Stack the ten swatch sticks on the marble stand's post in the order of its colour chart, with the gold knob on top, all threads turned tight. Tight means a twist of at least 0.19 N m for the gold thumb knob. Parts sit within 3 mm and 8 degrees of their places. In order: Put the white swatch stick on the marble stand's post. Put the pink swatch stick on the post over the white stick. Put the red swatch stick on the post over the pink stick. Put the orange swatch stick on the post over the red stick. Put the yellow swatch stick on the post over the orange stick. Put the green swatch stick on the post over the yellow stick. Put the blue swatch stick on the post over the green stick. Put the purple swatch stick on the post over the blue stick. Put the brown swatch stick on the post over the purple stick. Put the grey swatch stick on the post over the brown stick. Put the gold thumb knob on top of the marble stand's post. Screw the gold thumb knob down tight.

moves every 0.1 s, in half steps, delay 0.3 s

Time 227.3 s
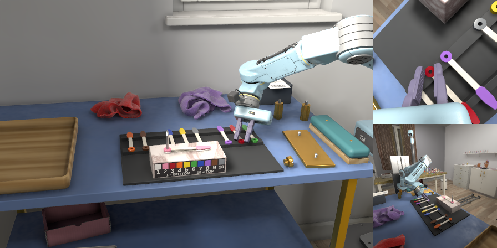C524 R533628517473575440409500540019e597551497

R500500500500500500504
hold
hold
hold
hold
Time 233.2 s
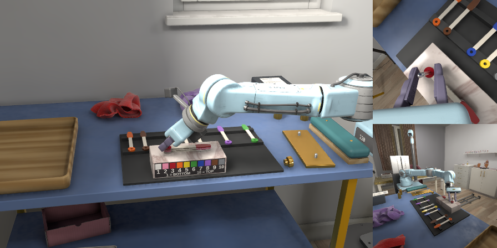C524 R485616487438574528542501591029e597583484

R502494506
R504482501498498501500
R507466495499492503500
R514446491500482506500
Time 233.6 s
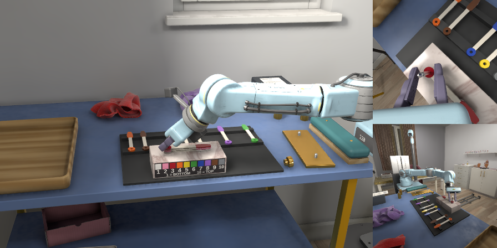C524 R485616488438574528542501591029e597583484

R516438490500472506500e540462470
R500448500501468508500e523460487
R476468517501466508500e498468511
R455484535501466508500
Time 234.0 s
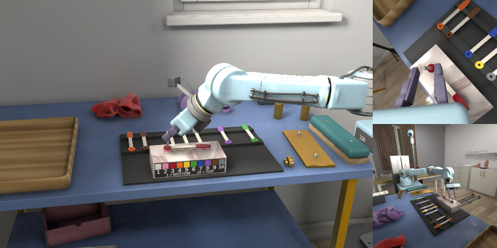C524 R487606486433571519530503595029e603576479

R445496541500464511500
R441506543500464511500
R444510540499464509500
R449520536501464508500
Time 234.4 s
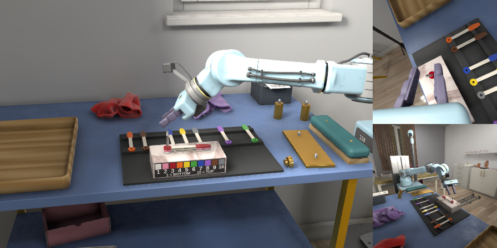C524 R479602492425566501505504600029e599571485

R455530534502464510500
R460542530500464511500
R465550528499464509500
R468558524501466508500
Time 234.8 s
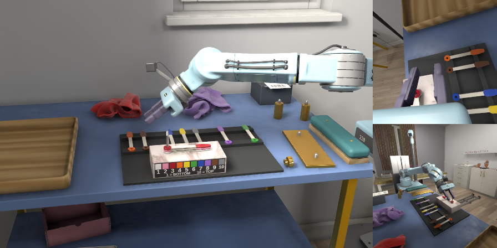C524 R468606500423561481478503598029e588571499

R472558523501468508500
R480546516500474506500
R487532511499482504500
R495516504
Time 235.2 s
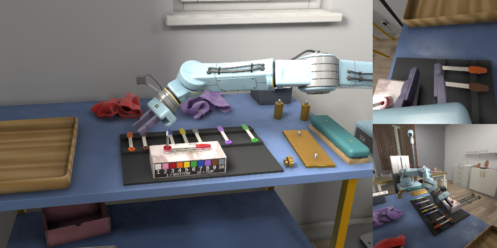C524 R461617506426556462455501589029e579579515

hold
R500498500500498500500
hold
hold
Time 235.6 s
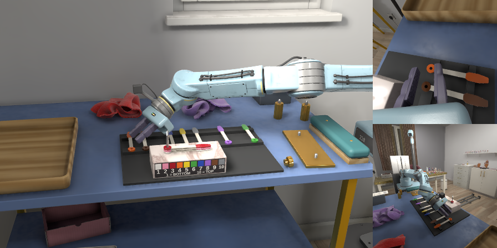C524 R459621507428555457448500585029e576583521

R491512493500502500500
R481524488
R481532490
R488528496
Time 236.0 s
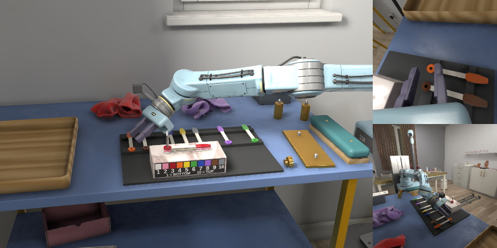C524 R459622507428554456448500585029e576585523

R495518498
R497510499
R499500498
hold
